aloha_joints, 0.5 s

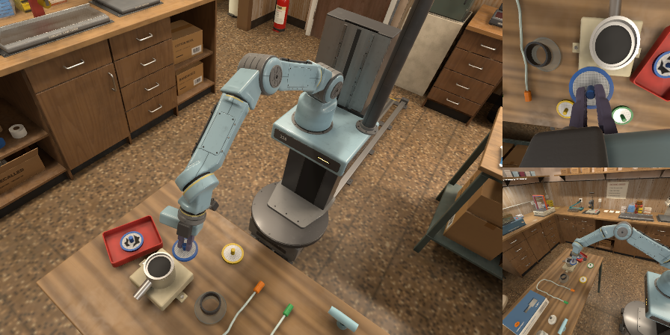R joints 7 60 18 65 -28 43 -18, 782 36 941, 34 10 -94, 30 -95 1, 12. Torso joints 581. Base. Camera 1064 380 1706, -58 -37 -72, -61 79 9
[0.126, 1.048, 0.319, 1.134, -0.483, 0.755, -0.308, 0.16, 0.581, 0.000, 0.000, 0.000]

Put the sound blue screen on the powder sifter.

[0.104, 1.272, 0.340, 0.604, -0.538, 1.120, -0.604, 0.11, 0.581, 0.000, 0.000, 0.000]
